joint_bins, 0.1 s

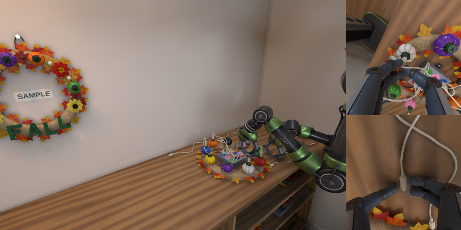R joints -39 -2 109 -27 -74 -140, 439 7 0, 4 0 -100, -100 2 -4, 22, tips 0 -20 129, 12 19 130, -12 19 130. L joints 19 -3 136 -1 -101 -166, 403 313 134, -6 -17 -98, 85 50 -14, 0, tips 0 5 143, 12 -9 147, -12 1 143. Torso joints 612. Base. Camera -89 1071 630, 81 -50 -31, -53 -85 -3

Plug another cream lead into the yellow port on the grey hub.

128 128 128 128 128 128 28 128 129 127 128 127 127 128 127 127 128 127 127 128 131 128 0 128 128 128 128 128 128 128 128 128 128 128 128 128
